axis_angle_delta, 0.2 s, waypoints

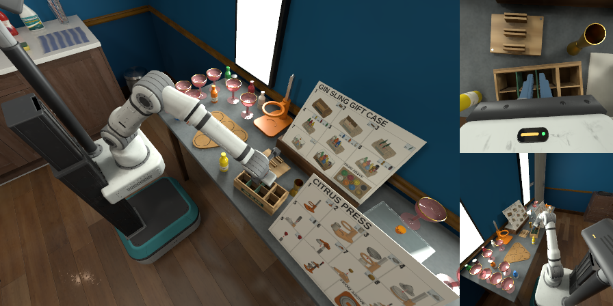R 423 -529 84, 41 5 -91, 11 -99 0, 12. Base. Camera 9 -796 857, 40 47 -79, 77 -64 0

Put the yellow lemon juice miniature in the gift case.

position: -1.2 2.7 7.5; rotation: -0.04 -0.30 -0.95 7.2; gripper: 3.8
base: 0.0 0.0 0.0
